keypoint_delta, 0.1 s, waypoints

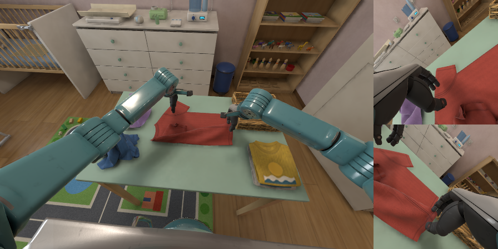R 193 496 382, -1 99 -12, 9 12 99, 29, tips 15 25 124, 21 69 125, 4 69 125. L -65 504 498, -2 99 -14, 5 -14 -99, 34, tips 15 -22 124, 21 -71 125, 4 -71 125. Base. Camera 1374, 0 79 61, 100 0 0

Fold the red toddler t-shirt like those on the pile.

R501498481497497490497500499t500500499i500500500m500500500 L500500499499501504500500496t500501500i500499500m501500500 B500500500
